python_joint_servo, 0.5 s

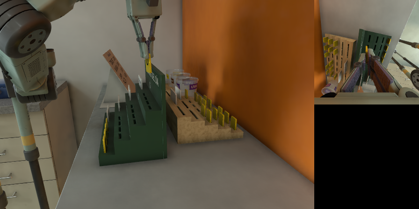R joints 78 115 -52 107 -54 113 123, 570 -100 306, 3 0 -100, -98 -21 -3, 4. Torso joints 616. Base. Camera 504 -763 359, 13 95 -30, 99 -14 -4
arm.servo_j([1.368, 2.000, -0.915, 1.859, -0.936, 1.974, 2.141])
arm.gripper.move(0.004)
torso.move(0.616)
base.move(0.000, 0.000, 0.000)

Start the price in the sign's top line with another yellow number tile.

arm.servo_j([1.492, 1.926, -1.032, 2.016, -1.016, 1.840, 2.254])
arm.gripper.move(0.000)
torso.move(0.617)
